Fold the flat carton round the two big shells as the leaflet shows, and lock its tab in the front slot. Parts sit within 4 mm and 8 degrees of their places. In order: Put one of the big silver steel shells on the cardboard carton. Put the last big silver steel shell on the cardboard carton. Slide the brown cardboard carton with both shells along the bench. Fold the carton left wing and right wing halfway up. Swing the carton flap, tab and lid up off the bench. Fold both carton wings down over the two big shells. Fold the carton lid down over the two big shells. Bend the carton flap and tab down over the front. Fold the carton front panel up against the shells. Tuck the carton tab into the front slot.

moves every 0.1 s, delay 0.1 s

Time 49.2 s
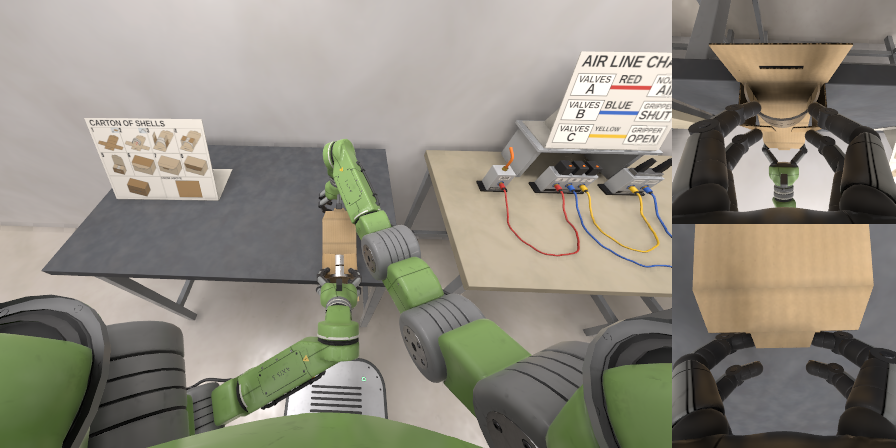C553 R506658387500600508400501499048t519468631i518532631m482532630r482468630e531600309 L506657320502564577400500503052t518534647i518466646m482466646r482535646e437636240 E502554

R501505489 Lr500499500
R500490487
R500478483
R501471476e503500482 Le501501500
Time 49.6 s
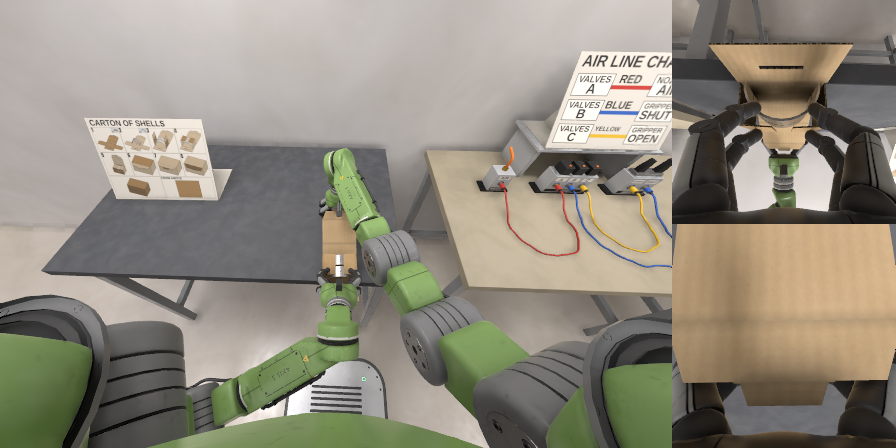C553 R506664382500600504400500499048t519468631i518532631m482532630r482468630e531603307 L506657320502564577400500503052t518534647i518466646m482466646r482534646e437636240 E502554

R501468469
R501469463
R501474459
R501483455 Lr500500501
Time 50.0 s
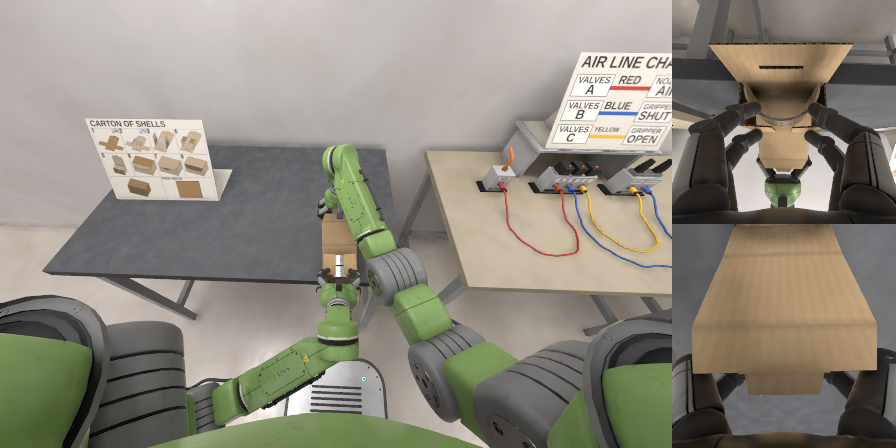C553 R506652370500600505400500499048t519468631i518532631m482532630r482468630e533605296 L506658320502564577400500503052t518534647i518466646m482466646r482534646e437637240 E502554

R500492454
R500497460497499499500
R500499467496498500500 Lm500500501
R500502474496495503500
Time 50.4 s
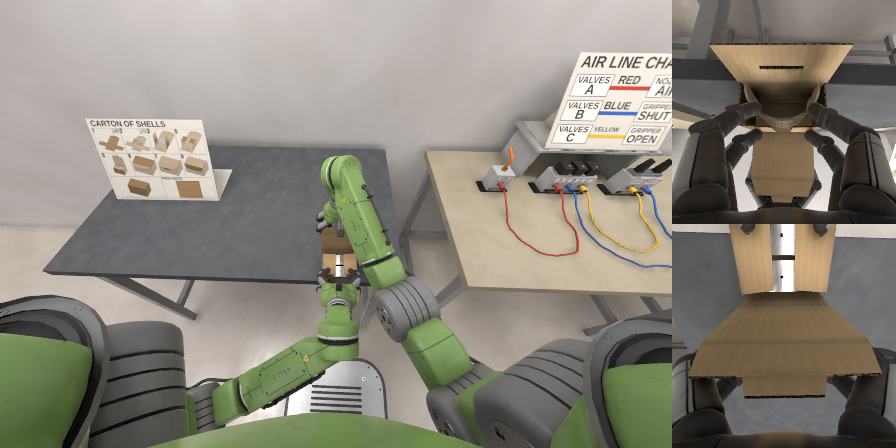C553 R506647352500600504400500498049t519468631i518532631m482532630r482468630e536608282 L506658320502564577400500503052t518534647i518466646m482466646r482534647e437637240 E502554

R499505478496491506500
R499507483495489509500i500499500 Lr500500499
R500508487494491509500
R501509491492499505500 Lr500501499
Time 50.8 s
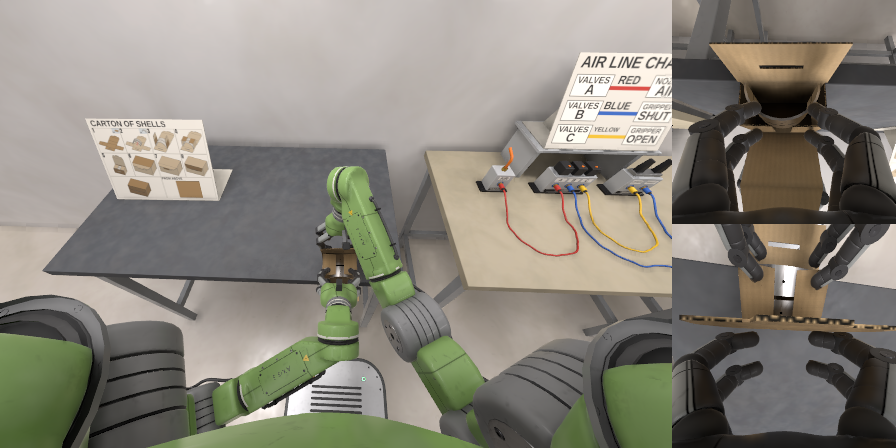C553 R506648342491600499401491487048t519468631i518532631m482532630r482468630e540610276 L506658320502564577400500503052t518534647i518466646m482466647r482534647e437637240 E502554

R502508494491507499500 Lm500500499
R501507496492509496500 L501499499502499500500r500501500
R501506497493507494500 L502497498504498500500
R501505498493505493500 L503496497504497500500
